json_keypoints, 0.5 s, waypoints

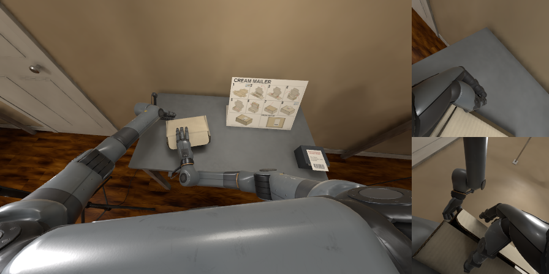R 518 85 879, 86 6 -51, 51 4 86, 96, tips 17 -13 122, 29 105 124, 6 107 125, -18 107 121. L 716 139 862, 16 -82 -55, -58 -53 62, 0, tips 17 -39 123, 24 -53 125, 6 -52 125, -13 -52 121. Base. Head -6 58. Camera 118 -7 1524, 53 -5 -85, -10 -99 0
{"right": {"points": [414.6, 77.5, 940.8, 488.0, 82.4, 829.6, 547.1, 86.8, 929.3], "thumb": [16.7, -13.1, 121.8], "index": [28.9, 104.5, 124.0], "middle": [5.6, 107.0, 124.9], "ring": [-18.0, 106.8, 121.4]}, "left": {"points": [696.9, 236.7, 929.0, 710.5, 133.4, 868.6, 722.0, 144.0, 856.3], "thumb": [16.9, -39.2, 123.5], "index": [23.9, -52.5, 125.3], "middle": [5.6, -51.9, 124.9], "ring": [-13.0, -51.5, 121.2]}, "base": [0.0, 0.0, 0.000], "head": [-0.103, 1.013]}

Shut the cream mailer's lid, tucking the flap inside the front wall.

{"right": {"points": [413.6, 77.1, 985.9, 493.7, 82.8, 879.5, 546.5, 86.6, 982.5], "thumb": [16.7, -8.8, 122.9], "index": [29.0, 102.0, 124.8], "middle": [5.6, 104.0, 124.9], "ring": [-17.9, 104.6, 121.4]}, "left": {"points": [694.3, 234.6, 928.2, 707.7, 131.3, 867.9, 719.3, 142.0, 855.5], "thumb": [17.7, -50.3, 119.9], "index": [22.9, -44.8, 122.0], "middle": [5.6, -48.0, 123.0], "ring": [-12.5, -51.3, 121.2]}}
